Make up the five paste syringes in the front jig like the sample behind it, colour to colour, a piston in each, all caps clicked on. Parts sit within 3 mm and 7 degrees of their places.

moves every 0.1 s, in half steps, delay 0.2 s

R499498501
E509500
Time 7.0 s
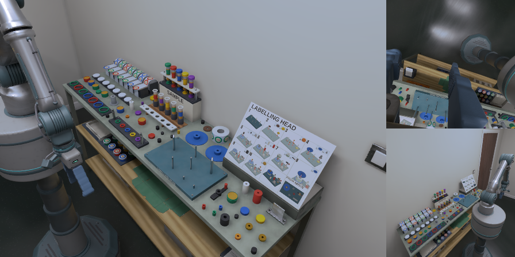C537 R401688425500600500430500571090e367544465

E532501
E565502
E598503
E624503
E638503
E638503
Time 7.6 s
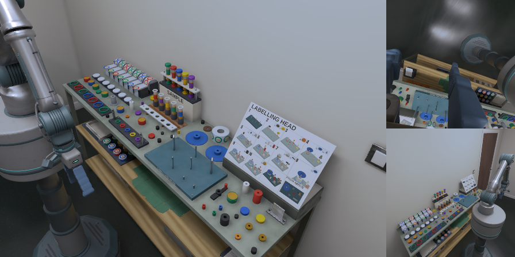C537 R401688425500600500430500571090e367544465

E623503
E596502
E560502
hold
hold
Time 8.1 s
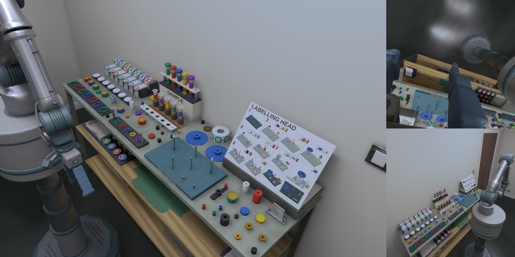C537 R401688425500600500430500571090e367544465

hold
hold
hold
hold
R506486528500496500460
R515472559500492500460
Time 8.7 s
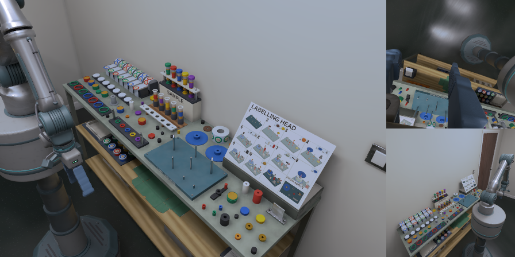C537 R402687425500600500430500571090e367544465

R524458592500486500460
R530452612500482500460
R533448623500478500464
R533446624500476500500
R533446624503472500500
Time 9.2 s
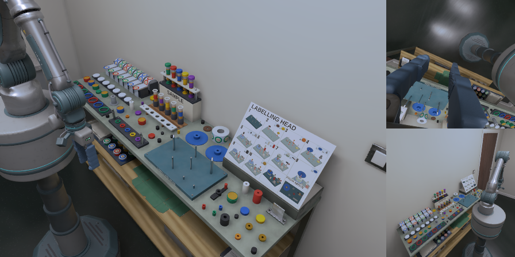C537 R408678449500600499421501561032e365536482

R533446623503470500500
R533446625503468501500
R534444625502468499500
R534446623504466498500
R533446625504466500500
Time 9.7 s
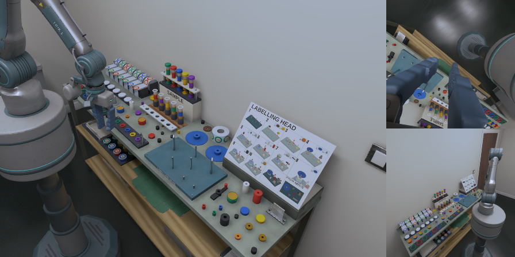C537 R419662485500600498406501535028e358529502

R535446623504464501500
R535446625502462499500
R535446626502462500500
R533446625502464500500
R535446624504464500500
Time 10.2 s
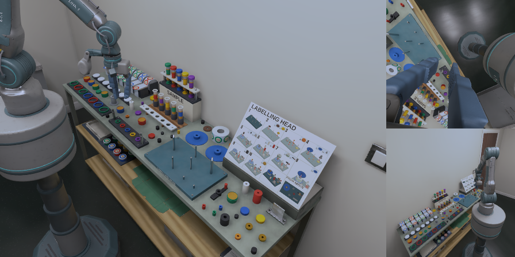C537 R428648518500600498400500502028e353527513

R535446624504464500500
R534446625502464500500
R534446626502464500500
R535446626502464500500
R535446626504466501500
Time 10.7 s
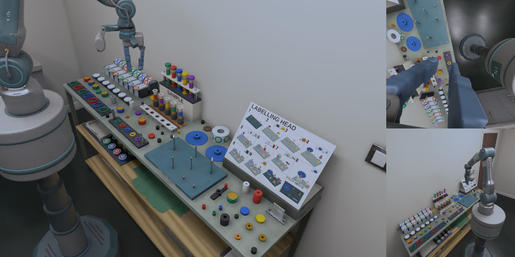C537 R438635551500600499405499470028e357528522

R534446627502468501500
R534446625503470499500
R535448624503472499500
R536448624503474499500
R535448624502476501500
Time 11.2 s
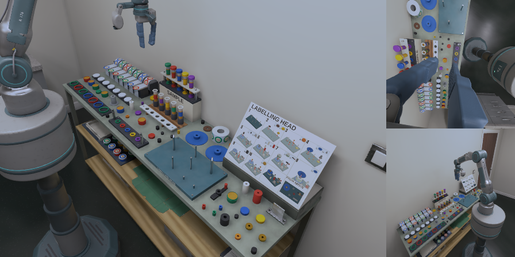C537 R446622581500600499415499447028e367534536

R532450618502480501500
R524460597501484498500
R518470569501490498500
R508482533
R502494510
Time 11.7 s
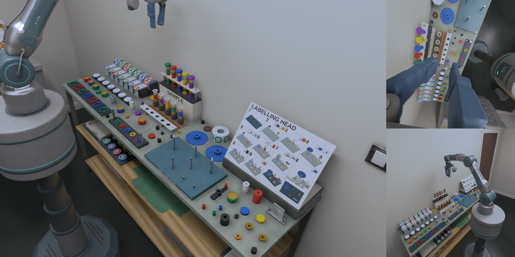C537 R454611608499600498425499434028e379547552

hold
hold
R499498499
hold
R497496497
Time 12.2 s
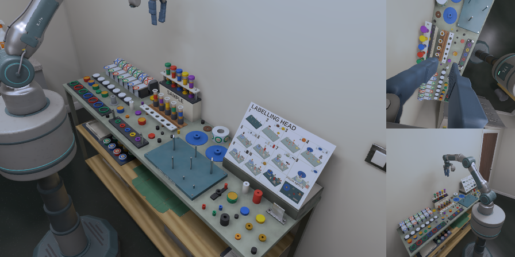C537 R455610610499600499425499433028e380548553

hold
hold
hold
hold
R488526511
R479556524
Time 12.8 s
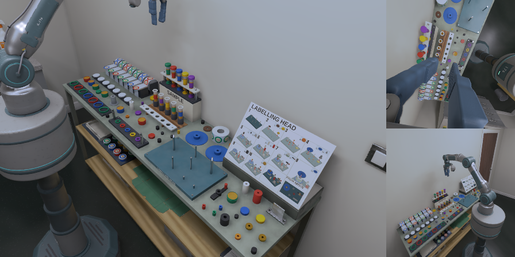C537 R455610609499600499425499433028e380548553

R469588537500504500500
R463608545501506499500
R458620548501506498500
R458622546500506500500
R460622548500508500500
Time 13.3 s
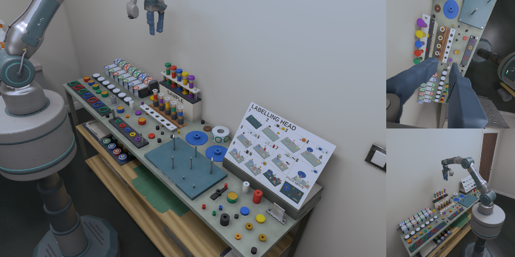C537 R449631618500600499424499436028e378550558

R461622548503508500500
R459622549503508500500
R459622547501508498500
R460622547500510500500
R461622548502510501500
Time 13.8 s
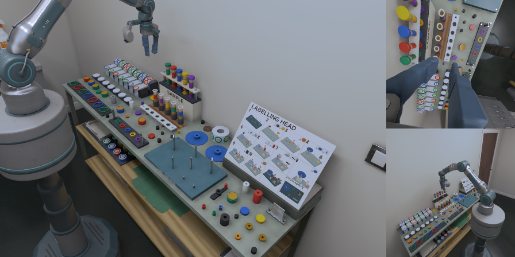C537 R438664632499600499419499441028e380561571

R462622549503508499500
R461622548503508499500
R461620546503508499500
R462622547501508498500
R463622546501508498500
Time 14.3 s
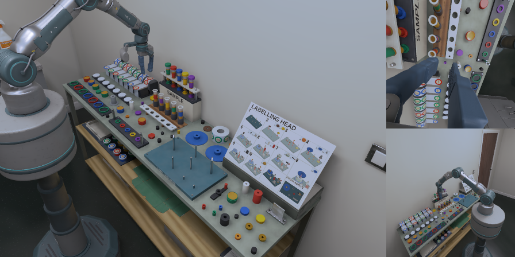C537 R428698645499600499414499448028e382581586

R463624544503508499500
R467624539503506499500
R474620531503504499500
R483600520503504499500
R491574509
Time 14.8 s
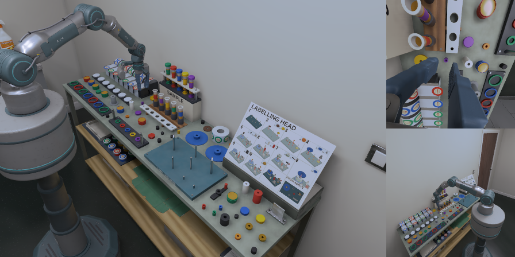C537 R419732657500600499411499454028e380609597

R498536504
hold
R501496498
hold
hold
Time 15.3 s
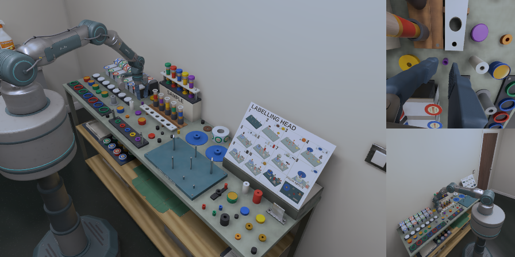C537 R418745660500600500410500456028e380618599

hold
R500494496
hold
R502494496
hold
hold
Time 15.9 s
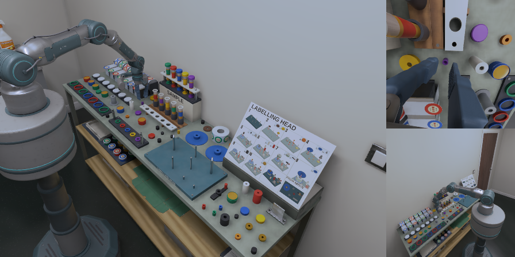C537 R418745660500600500410500456028e380618599

hold
R503516499
R504536500
R504548497
R501544498
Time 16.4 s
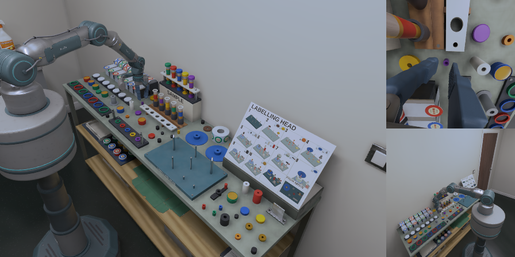C537 R419751660500600500410500456028e380623599

R499532497
R499518497
R499508497
R500504496
hold
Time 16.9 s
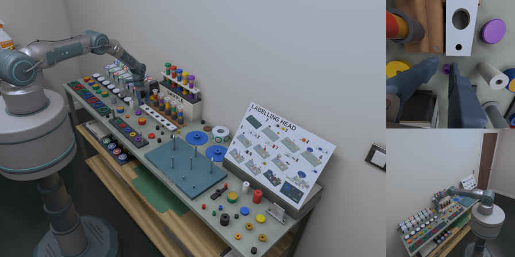C537 R419758660500600500410500456028e380631599

hold
R503494499
R504490500
hold
hold
hold
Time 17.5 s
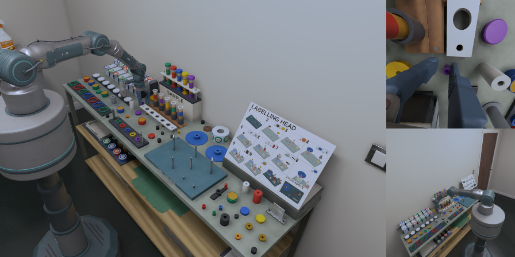C537 R419757661500600500410500456028e380631598

hold
R499496497500500500485
hold
hold
hold
R500482496
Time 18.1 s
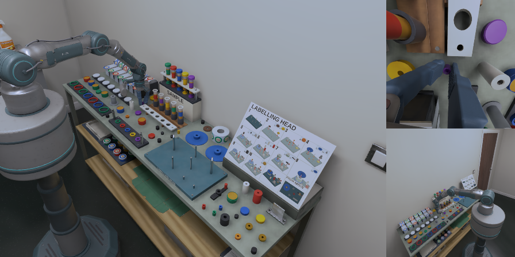C537 R419757661500600500410500456015e380632598

R500454491500500500497
R501430471500498500500
R503418436500494500500
R507426403500492500500
R510444381499492502500
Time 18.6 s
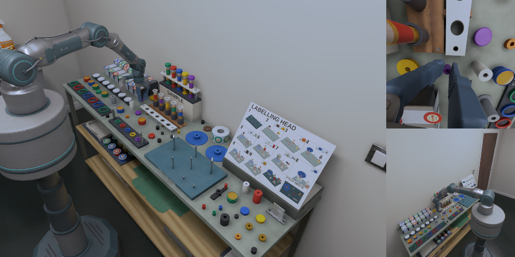C537 R420745655500600500411501454015e382614597

R510466369499490502500
R508480367499490502500
R508490365499490502500
R508494364497488501500
R509494363497488501500
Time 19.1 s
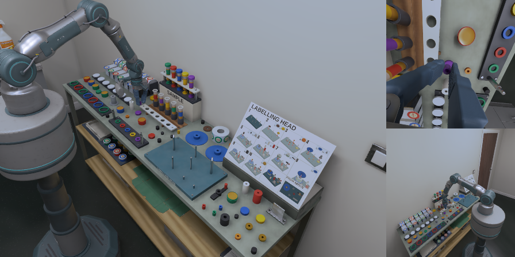C537 R422736622500600501416501446015e390590584

R510496364497488501500
R510498365498490499500
R510502366500490500500
R507512369499492502500
R508524375497492500500
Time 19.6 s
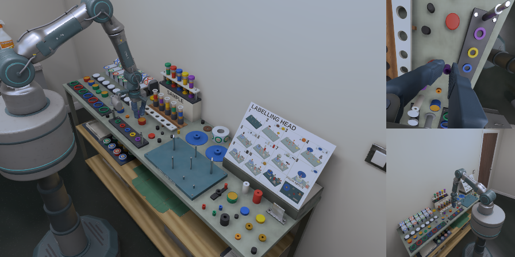C537 R426736582500600501422501437015e401582567

R506536401
R502546439498496499500
R500540473
R498518493
hold
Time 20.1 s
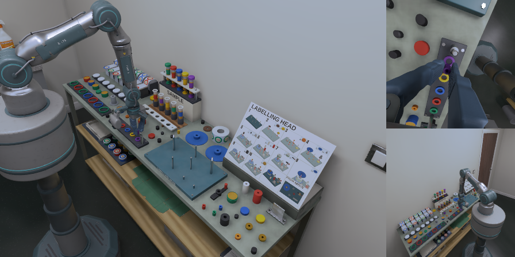C537 R427746564500600500425500434015e411588556

hold
hold
R497498500
hold
R495500503
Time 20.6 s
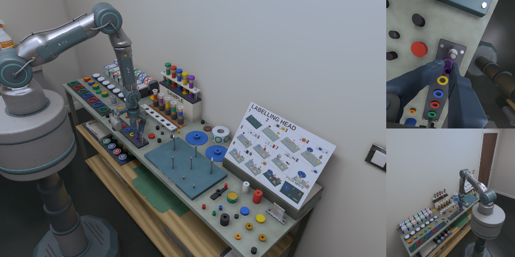C537 R427746564501600500425500434015e411589556

hold
hold
hold
R496510499
R496522499
R496524499
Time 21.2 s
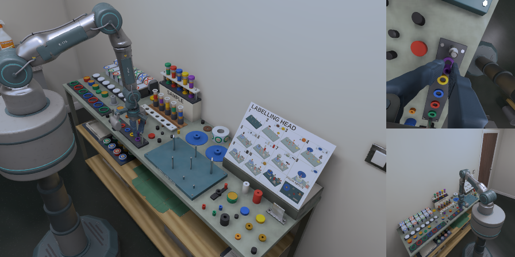C537 R427747564501600500425501434015e411590556

R497518500
R497514500
R499510501500500500500
hold
R497498500
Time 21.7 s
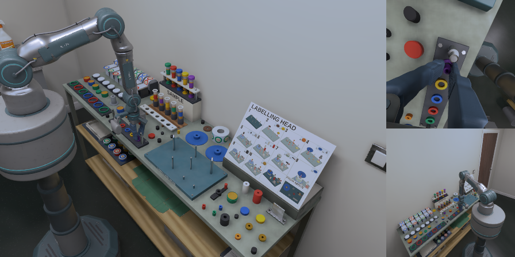C537 R427752564500600500425500434015e413595557

hold
hold
R496498499500500500513
hold
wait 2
R497482500
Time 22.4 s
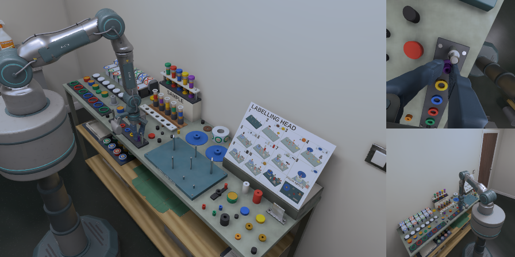C537 R427753564500600500425500434028e413595557

R497456500
R506428502
R522406509
R551408518
R581428529
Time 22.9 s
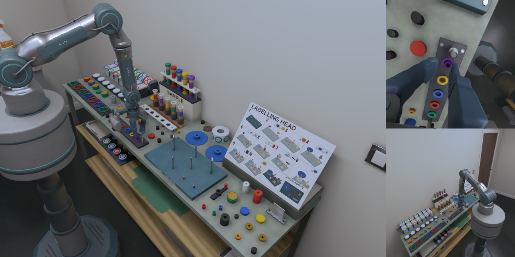C537 R428742565500600500425500434028e409583555

R604458539
R618484545
R620508545
R619522544
R612534543
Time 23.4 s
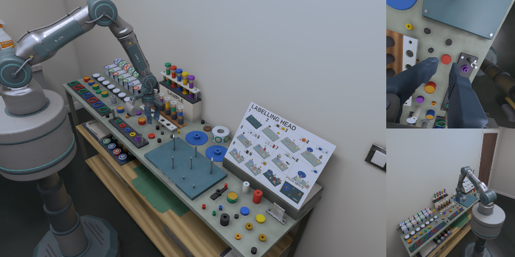C537 R453729574499600500425499434028e411585553

R604546539
R581556529
R546558517
R517544507
R503522503
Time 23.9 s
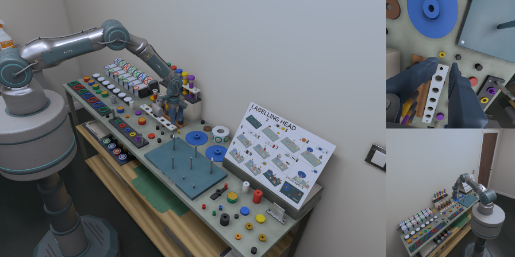C537 R480741584499600499425499434028e418612555

R497504500
hold
hold
R497516500
R499534499
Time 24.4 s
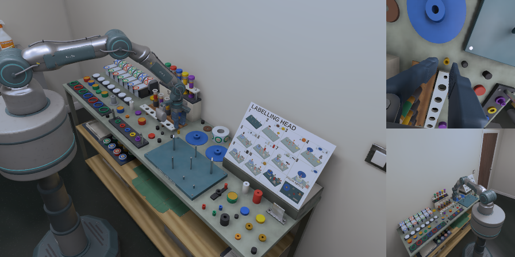C537 R481745584500600500425500434028e418615555

R497544497
R497542500501500499500
R499532501
R502516504
hold
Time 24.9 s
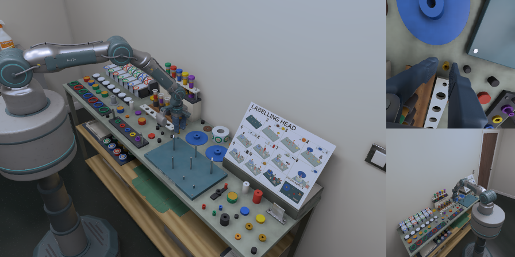C537 R482755584500600500425500434028e419626555

hold
hold
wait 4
R496496499500500500484
hold
hold
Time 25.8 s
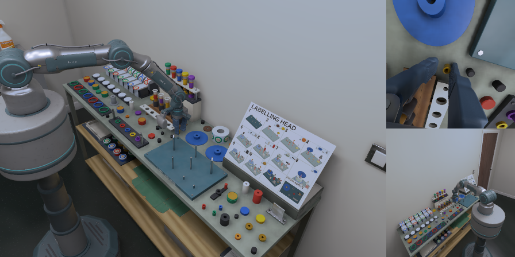C537 R482757585500600501425501434028e419627555

hold
hold
hold
R496482499
R493456499
R476430497
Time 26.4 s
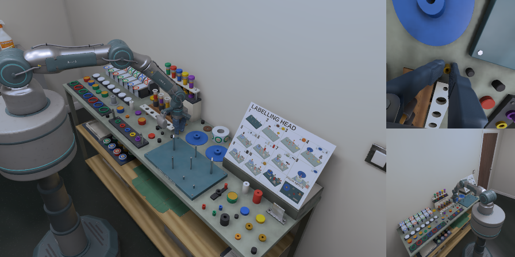C537 R482756584500600500425500434014e419625555

R443416492
R411422488
R387442483
R376464481
R371480480
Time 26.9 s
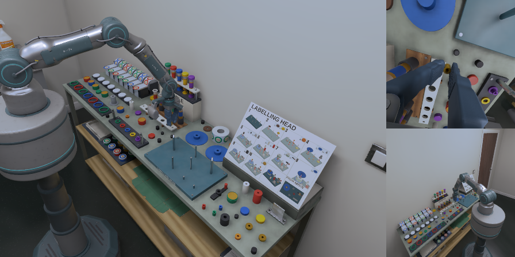C537 R462737581501600501425502434014e414597556

R368492480
R366500480
R371508480
R380522482
R406536486
